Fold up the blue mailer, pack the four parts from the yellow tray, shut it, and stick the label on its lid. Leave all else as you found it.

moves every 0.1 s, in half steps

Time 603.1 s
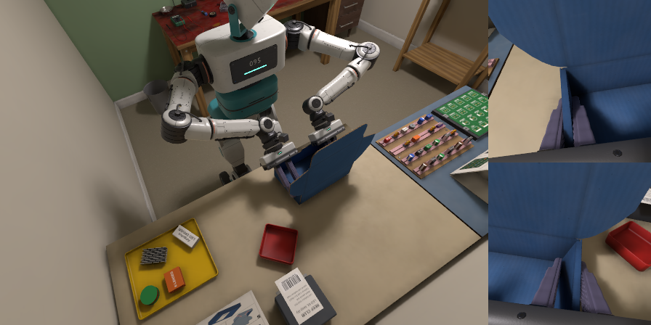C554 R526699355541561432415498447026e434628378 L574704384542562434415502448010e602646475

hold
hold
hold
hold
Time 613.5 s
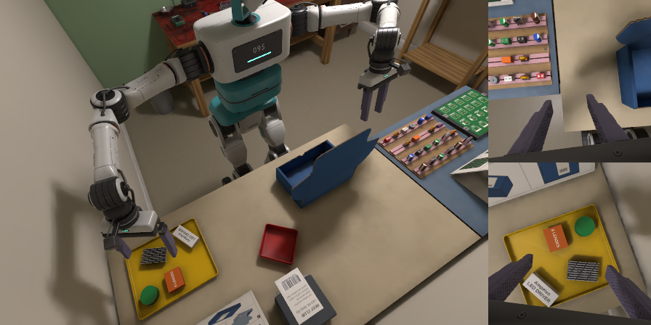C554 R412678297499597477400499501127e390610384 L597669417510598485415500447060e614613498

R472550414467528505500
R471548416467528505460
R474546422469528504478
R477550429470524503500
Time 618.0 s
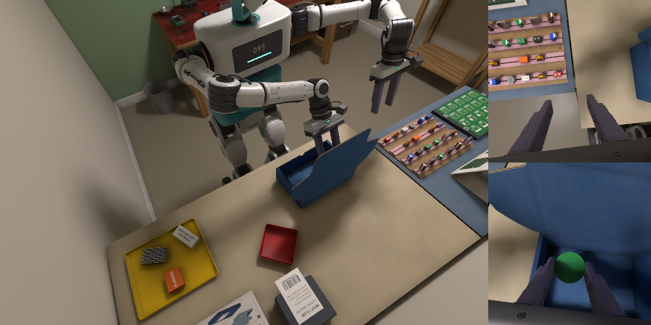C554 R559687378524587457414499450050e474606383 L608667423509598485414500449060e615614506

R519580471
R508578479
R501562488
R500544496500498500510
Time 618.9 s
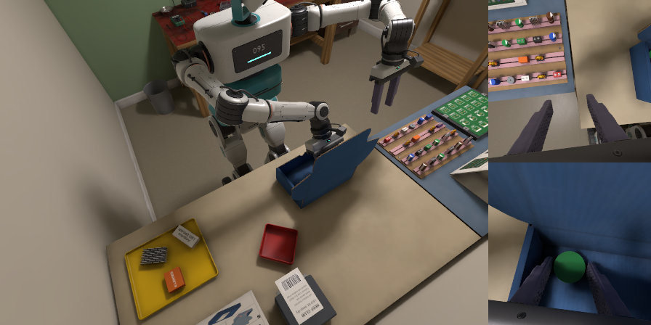C554 R561704375525587457414500449060e477617383 L608667423509598485414500449060e615614506

R497468504
R494434507
R487410519
R475412527500502500500
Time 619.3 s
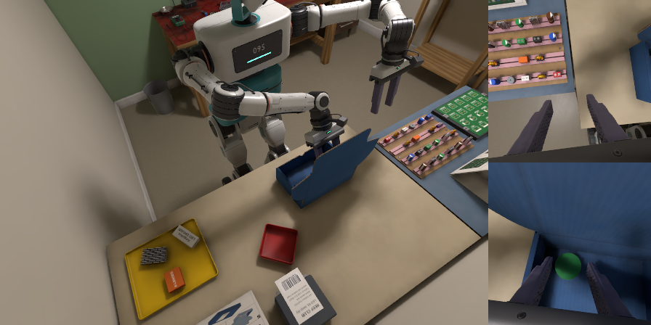C554 R560695376526587457414500449060e475610382 L608667423509598485414500449060e615614506

R450434506500508500500
R423464477500514500504
R402486456501520502500
R391498448501522502506e416480471
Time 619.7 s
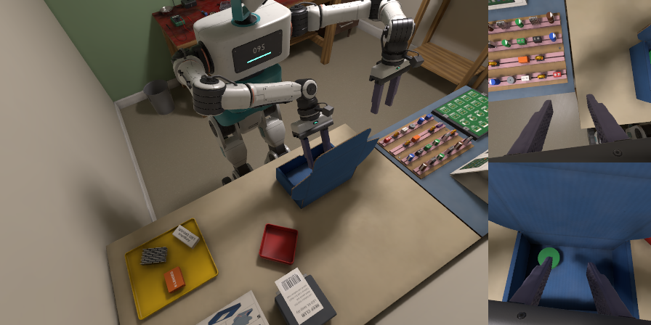C554 R547682375523586455411500455060e463603378 L608667423509598485414500449060e615614506

R387502443501522502500
R387500443500522500505
R385502444501524502500
R387502443501524502500
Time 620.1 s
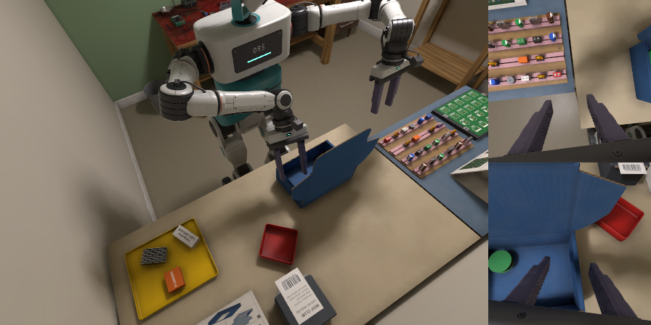C554 R520682362514587452404501472068e442601373 L608667423509598485414500449060e615614506

R390502439501524502500
R391502434499526503500
R392504427499534503500e426502506
R396504421500542500503
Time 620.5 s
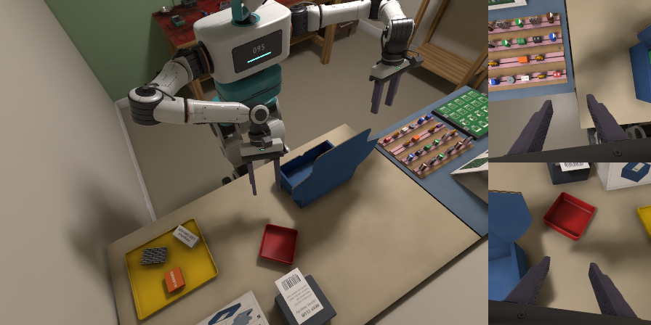C554 R496683348504587450400500493068e422602373 L608667423509598485414500449060e615614506

R398504415500546500500
R398506415499546503500
R400506415499546503500
R400504415500544500500e470508507
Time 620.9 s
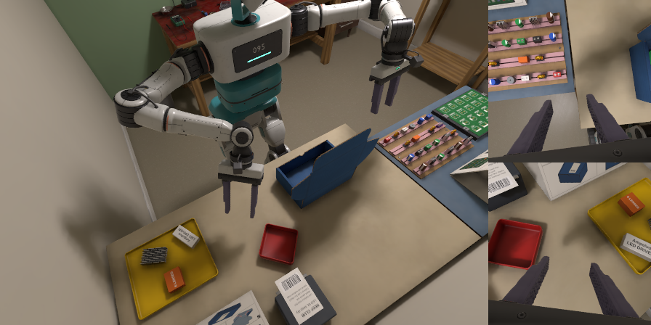C554 R474684329486587452404500527071e412605375 L608667423509598485414500449060e615614506

R398504415500544500500e477506507
R401504416498544501500
R401506416498544501500
R401504416498544501500
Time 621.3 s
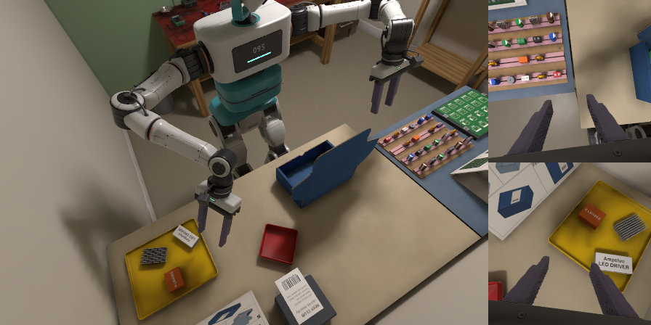C554 R451685311472587459418500557071e408607375 L608667423509598485414500449060e615614506

R402504418498544501500
R404504419498544501500
R417504428498538501500
R431502438498532501500
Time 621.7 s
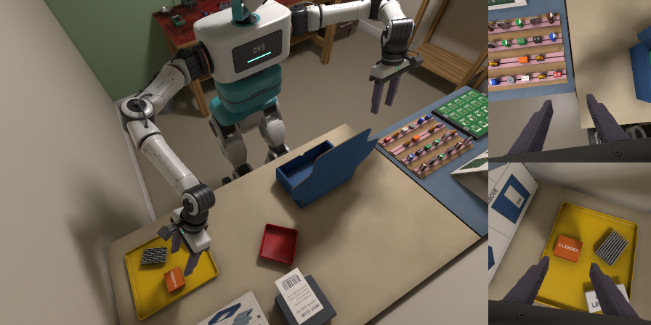C554 R431686294460587471441500580071e414612373 L608667423509598485414500449060e615614506

R441502446498526501500
R468502469498516501500
R493500490
hold
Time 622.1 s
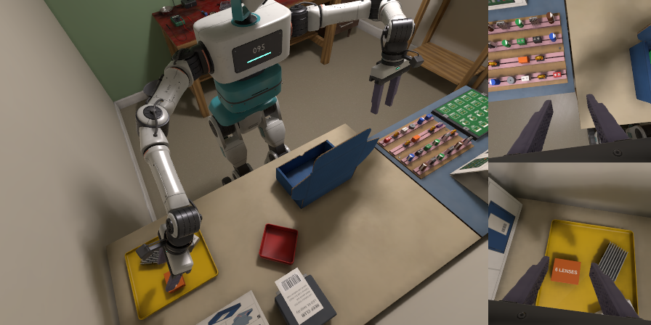C554 R422687287456587477452500588071e422616371 L608667423509598485414500449060e615614506

hold
hold
R501506497
R502528499
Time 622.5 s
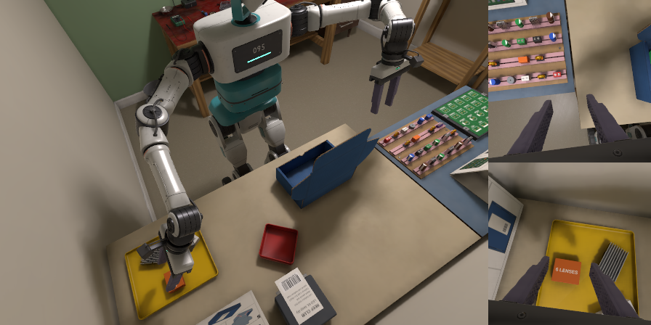C554 R422687287456587476452500588071e422616371 L608667423509598485414500449060e615614506

R503552501
R503560501
R504556500
R503548501
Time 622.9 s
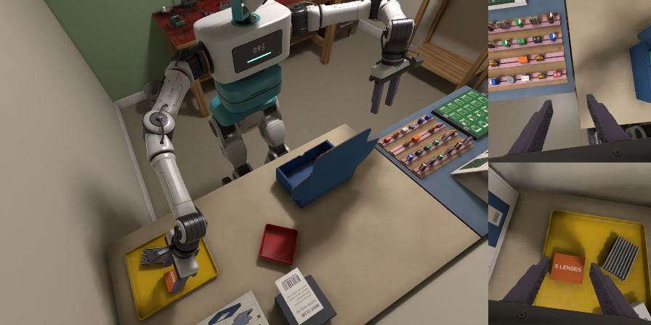C554 R423698287456587476452500588071e425622370 L608667423509598485414500449060e615614506

R501540502
R500524500
hold
hold
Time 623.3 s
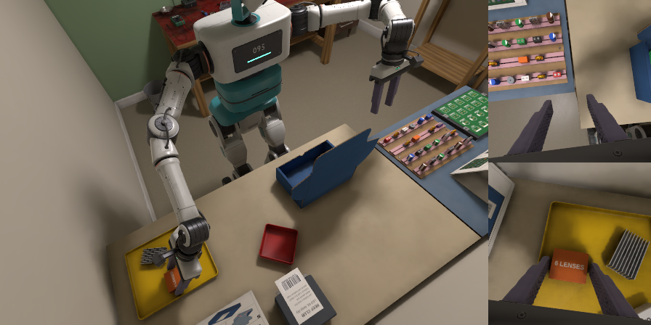C554 R423704287456587476452500588071e426625370 L608667423509598485414500449060e615614506

R500498500500500500473
hold
R500500500
hold
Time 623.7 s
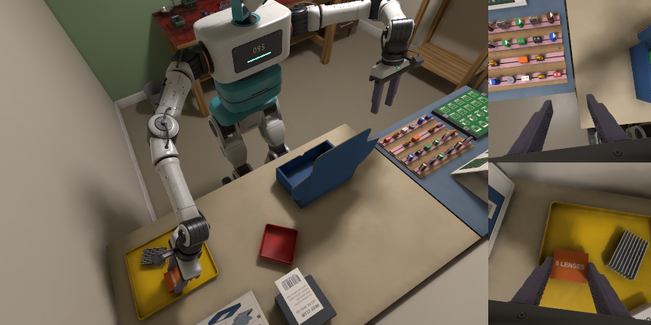C554 R423704287456587476452500588058e426625370 L608667423509598485414500449060e615614506

hold
hold
R503468501
R509438509
R532440536e468446506
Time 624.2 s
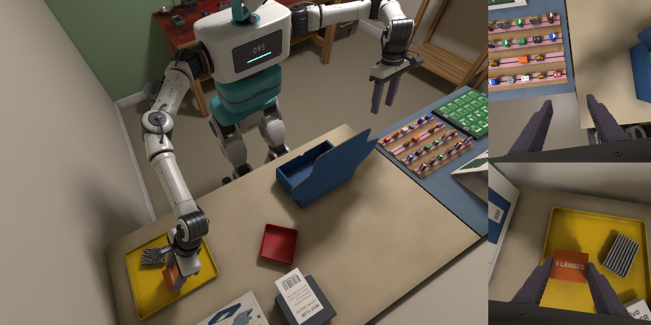C554 R425696289456587475452500587058e423620370 L608667423509598485414500449060e615614506

R556464562
R572478577501498502500
R578482585
R580482586
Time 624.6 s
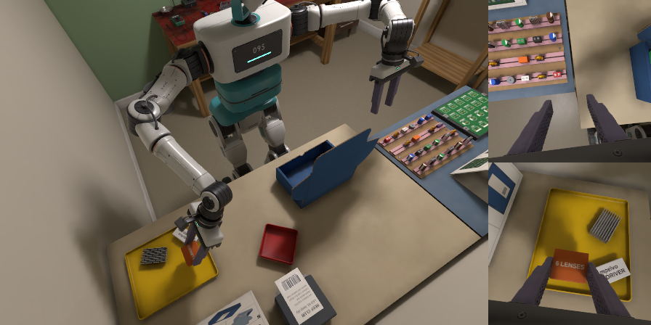C554 R441690305456586474450501587058e418612372 L608667423509598485414500449060e615614506

R580484586
R582484585
R583484587502500499500e532478498
R583482587
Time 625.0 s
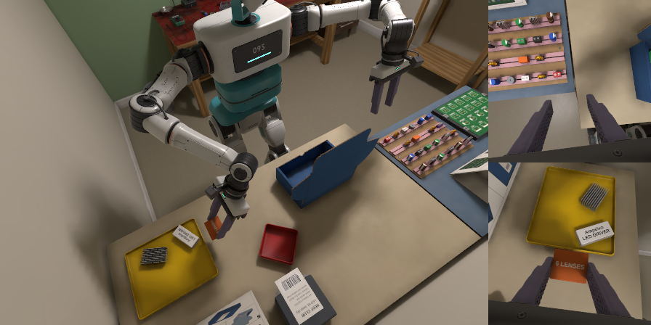C554 R458687324457586474450501587058e421607372 L608667423509598485414500449060e615614506

R581484588
R582484585502500499500
R581484583
R585484581
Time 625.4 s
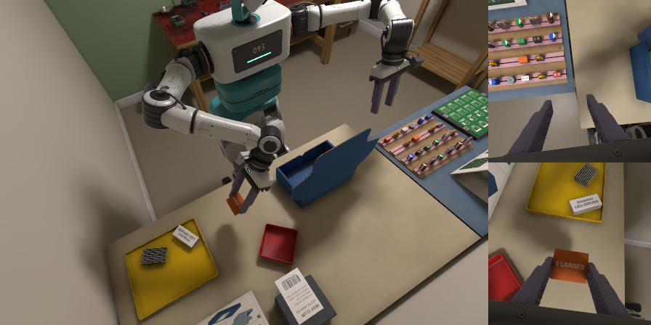C554 R476683342457586474450501586058e432605372 L608667423509598485414500449060e615614506

R588488578
R592492569
R597496560502498499500
R602498556
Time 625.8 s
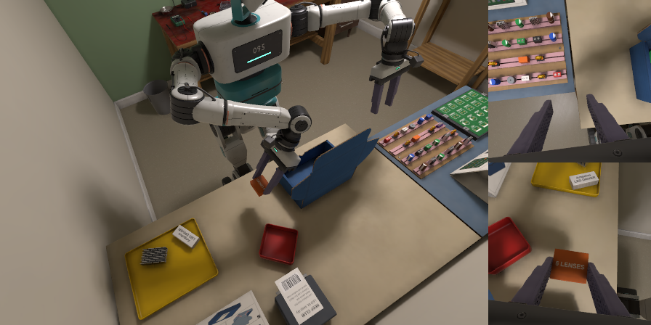C554 R497681357457587475449500586058e450605373 L608667423509598485414500449060e615614506

R602500556e601498532
R603500553e605486545
R604500551e602496551
R602502551
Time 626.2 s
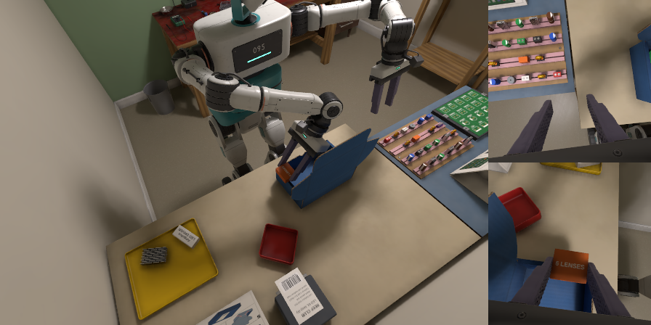C554 R519681369456587475449499586058e473604382 L608667423509598485414500449060e615614506

R594510549
R561538531
R526570512
R504584500
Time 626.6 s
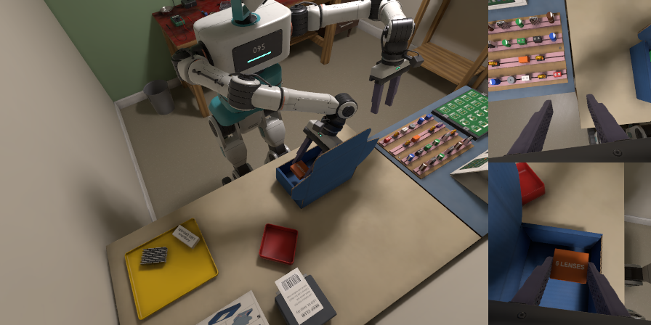C554 R530692374457587475449499586058e487612391 L608667423509598485414500449060e615614506

R502580499
R502562499
R500542500500500500510
R499522498
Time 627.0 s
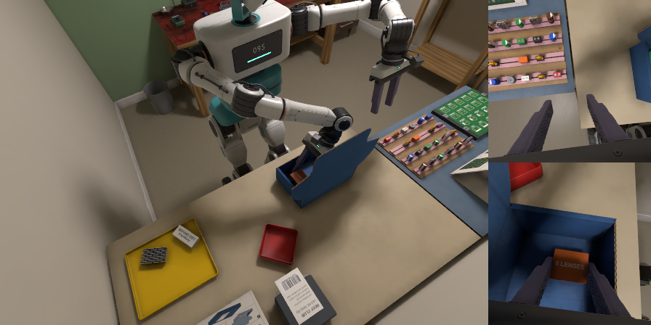C554 R530704374457587475449499586058e488620392 L608667423509598485414500449060e615614506

hold
hold
hold
hold
R500468500
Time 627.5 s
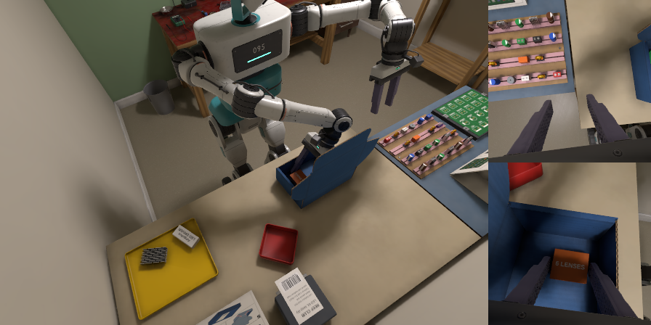C554 R530704374457587475449500586068e488621392 L608667423509598485414500449060e615614506

R500432500
R500410500
R492408497
R460434481
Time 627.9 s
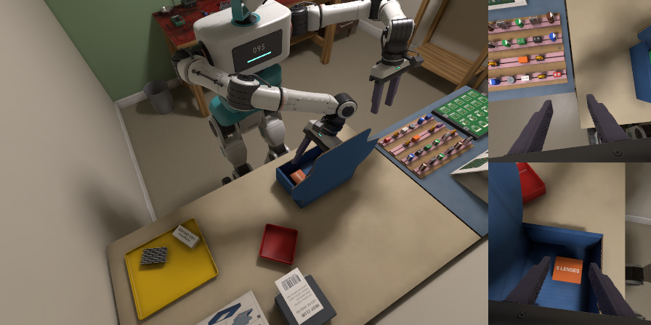C554 R530687374457587475449500586068e485610390 L608667423509598485414500449060e615614506

R427468462500500500497
R403490449500502500500
R395500446
R393502447
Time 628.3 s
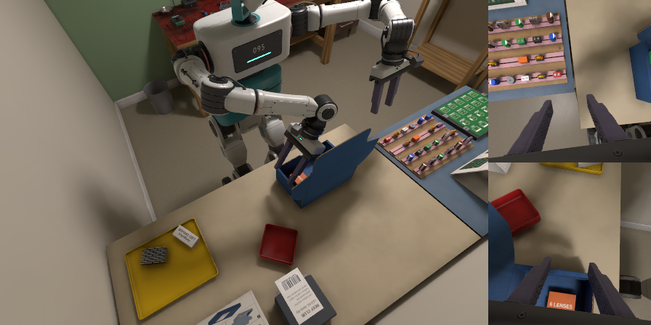C554 R511683364458587474449501586065e467604379 L608667423509598485414500449060e615614506

R393502447501502502497e401482467
R392502445e402484475
R392502445500506500500
R393504447499522494500
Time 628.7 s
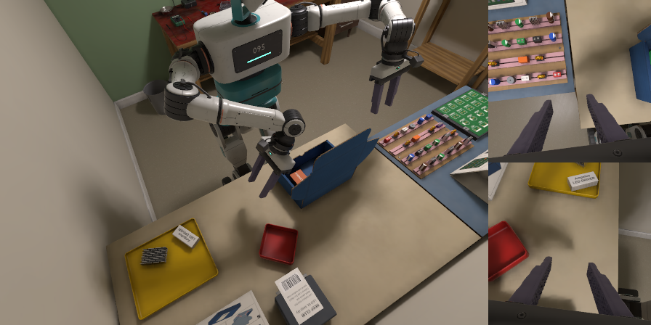C554 R487683352458587475451501587062e444601373 L608667423509598485414500449060e615614506

R393504447500540487500
R391506448501552484500
R391508448500558482500
R393508447500560482500
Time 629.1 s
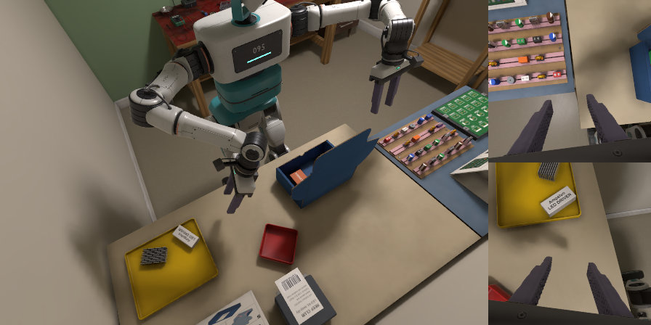C554 R464684341462592490485504599062e421604373 L608667423509598485414500449060e615614506

R395508446500560482500e416516518
R395508446498558481500e425514520
R396508443498558481500e433514523
R396506443498558481500
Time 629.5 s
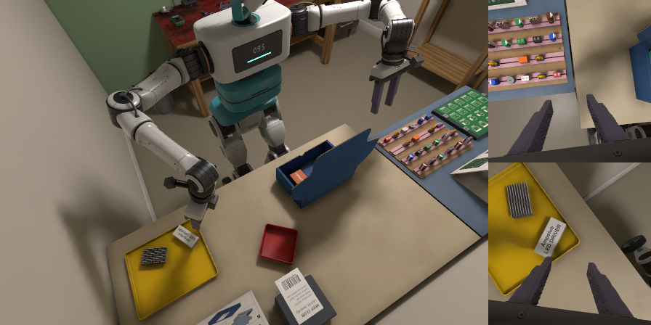C554 R440686329476597505531503595062e404607377 L608667423509598485414500449060e615614506

R402506447499554483500
R441504468499534489500
R481502489
hold
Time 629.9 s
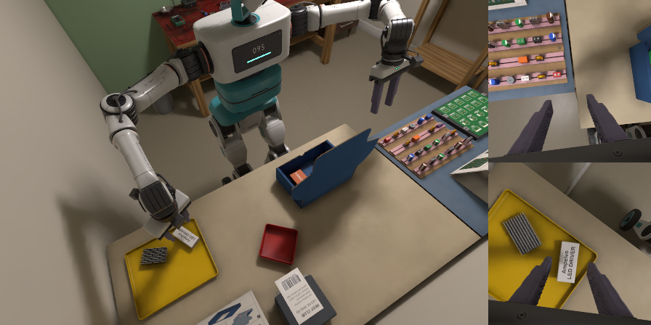C554 R427687321486599510555499584062e399610379 L608667423509598485414500449060e615614506

hold
R500500500
hold
R500514500
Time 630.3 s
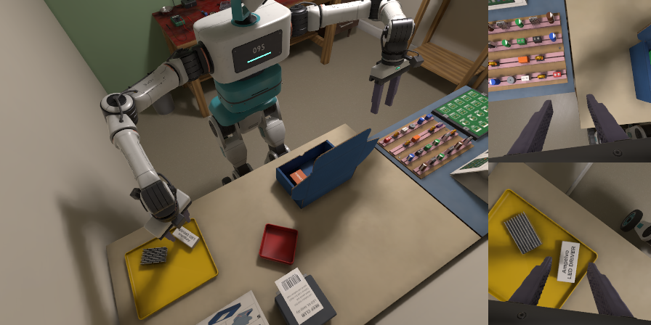C554 R427687321486599510554500584062e399610379 L608667423509598485414500449060e615614506

R499542503
R495558504500502500500
R495560504
R498552501
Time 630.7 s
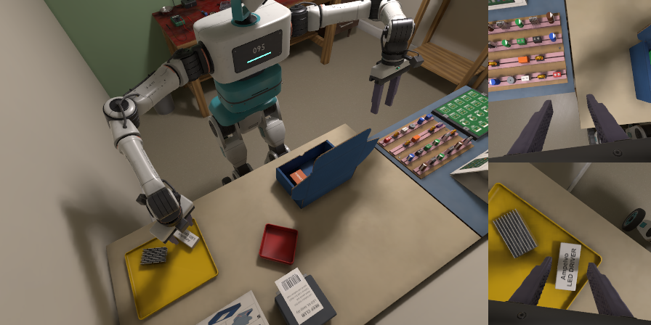C554 R426698322486598510555500583062e399614379 L608667423509598485414500449060e615614506

R500544500
R500532500
hold
hold
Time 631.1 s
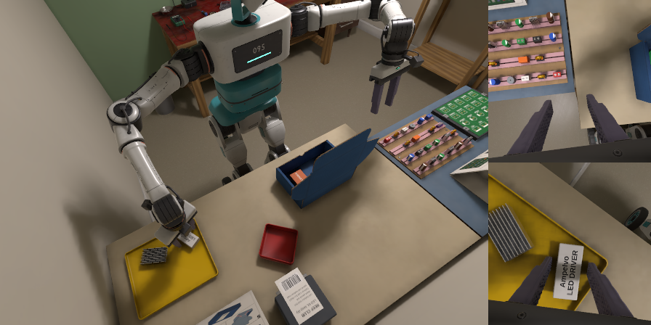C554 R426705322486598510555500583062e400617378 L608667423509598485414500449060e615614506

R500498500500500500462
R500500500
hold
hold
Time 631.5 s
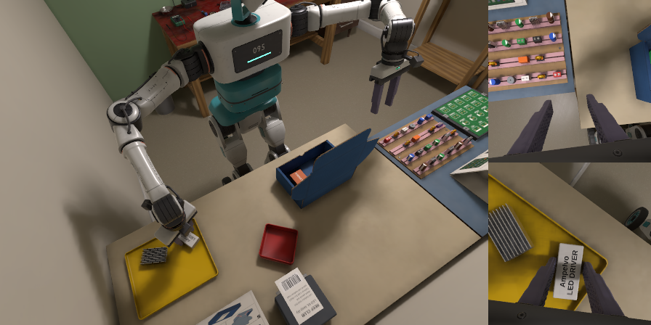C554 R426705322486598510555500583039e400617378 L608667423509598485414500449060e615614506

hold
hold
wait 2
R503466501
R512438506500498500500
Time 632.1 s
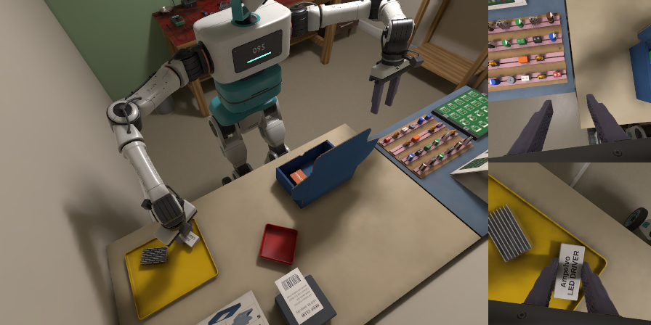C554 R426702322486598510555500583039e399616378 L608667423509598485414500449060e615614506

R543440520500482500500
R573458536500464500500e508474498
R592470545501456502500e523476492
R601474550501454502500e531476490
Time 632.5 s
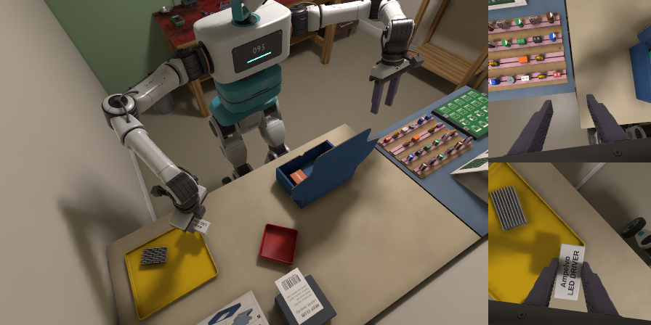C554 R440692329483598506535501594039e400610378 L608667423509598485414500449060e615614506

R604476551502452499500
R603476549502452499500
R603476549502452499500
R604476551502452499500
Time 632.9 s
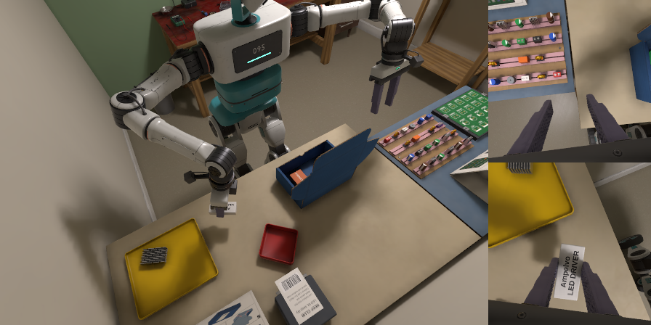C554 R463687339482598499499500600039e410606375 L608667423509598485414500449060e615614506

R604478551502454499500
R604482551501456497500e567482488
R603486553499466498500e574480492
R601490554500480500500e582486495
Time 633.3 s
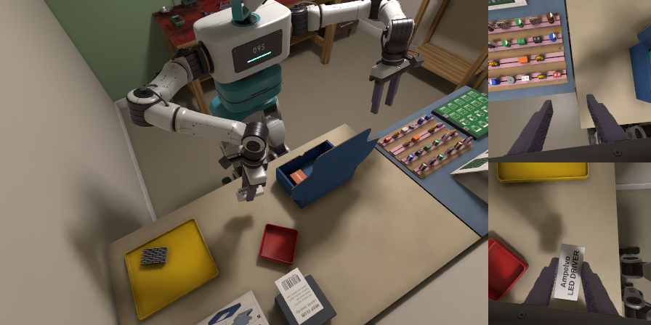C554 R485683351483598494468500595039e425602373 L608667423509598485414500449060e615614506

R600496557502488499500e585494497
R600498557501490497500e585496502
R598500558499490498500
R600500557499490498500
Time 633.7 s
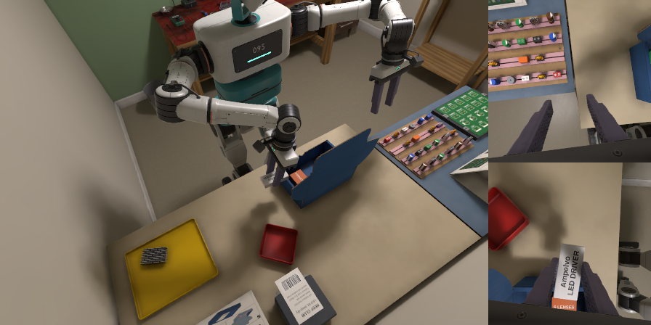C554 R507682363484598493460500592039e444601373 L608667423509598485414500449060e615614506

R600500557500492500500
R601500559500492500500
R599498559499490498500
R598500558499490498500
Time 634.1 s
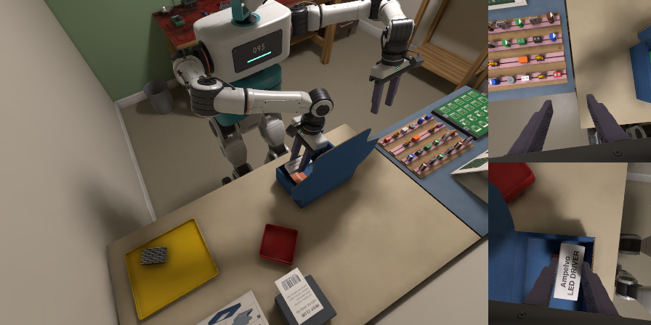C554 R529682376484598492454500589039e466603379 L608667423509598485414500449060e615614506

R597502556499490498500
R591508552499490498500
R560538534
R526568512
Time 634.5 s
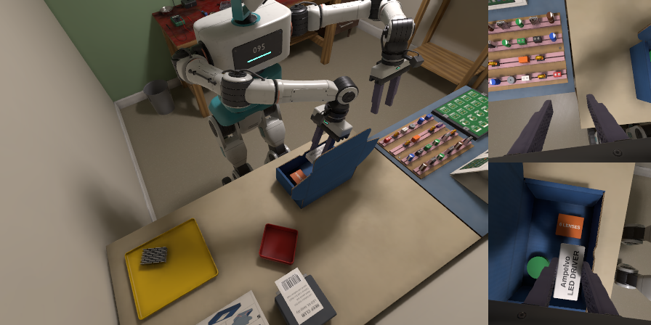C554 R547686387484598491449500586039e483608389 L608667423509598485414500449060e615614506

R504584500501500497500
R499580498
R500562500
R500540500500500500510
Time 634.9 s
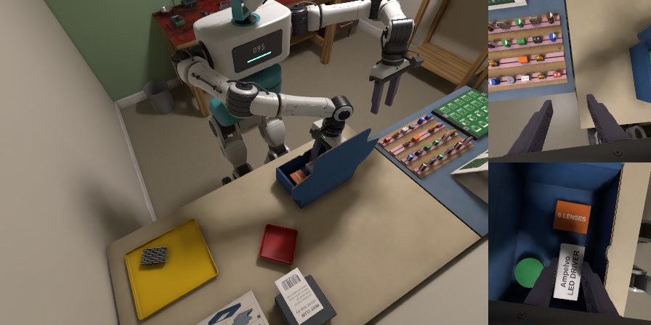C554 R548702387485598491449500586039e485617389 L608667423509598485414500449060e615614506

R500520500
hold
hold
hold
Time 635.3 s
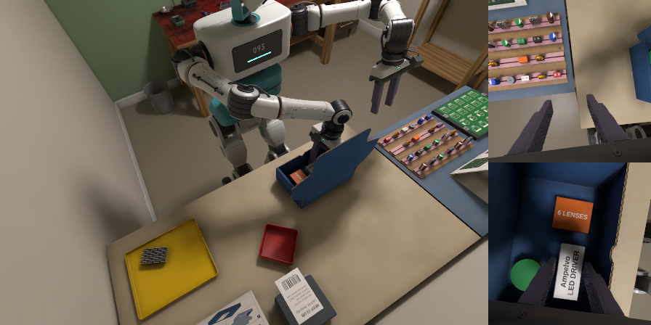C554 R548705387485598491449500586049e485619389 L608667423509598485414500449060e615614506

R500500500
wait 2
R500466500e498470501
R500430500e493452499
R497406499
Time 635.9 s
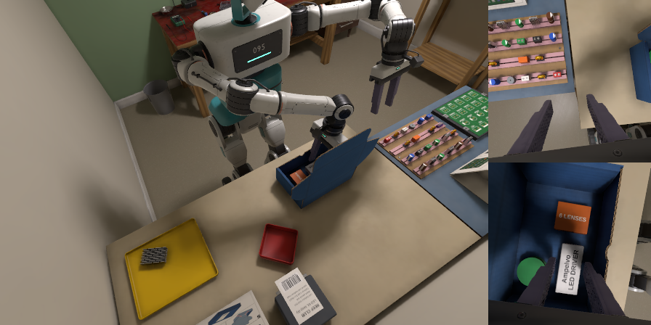C554 R548697387485599491449500586049e485613389 L608667423509598485414500449060e615614506

R488406494500500500509
R457436474
R421472454500500500519
R398494440501498502500
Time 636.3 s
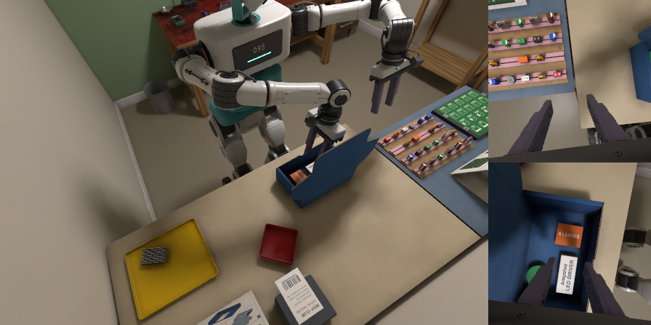C554 R539683382486599491448501586049e474604383 L608667423509598485414500449060e615614506

R392500436501498502528
R392502436
R392502436501500502510
R392502436
